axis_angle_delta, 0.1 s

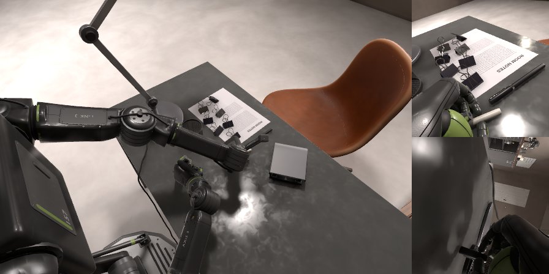R 434 76 32, 68 54 -50, -62 78 0, 2, tips 18 33 107, 19 57 108, 6 44 74, -10 40 66, -21 39 60. L 626 22 -4, 39 -8 -92, -21 -98 -1, 3, tips 18 -32 106, 18 -57 108, 6 -43 74, -10 -40 66, -21 -39 60. Camera 247 -363 774, 32 54 -78, 82 -57 -7

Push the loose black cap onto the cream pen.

right position: 0.0 0.0 0.0; gripper: 0.0; thumb: 0.0 0.3 0.0; index: 0.1 -0.5 0.0; middle: 0.0 0.0 0.0; little: 0.0 0.0 0.0
left position: -0.1 0.0 -0.2; rotation: 0.22 0.69 0.68 0.2; gripper: 0.0; thumb: 0.0 -0.4 0.0; index: 0.1 0.5 0.0; middle: 0.0 0.0 0.0; ring: -0.1 0.0 0.0; little: 0.0 0.0 0.0
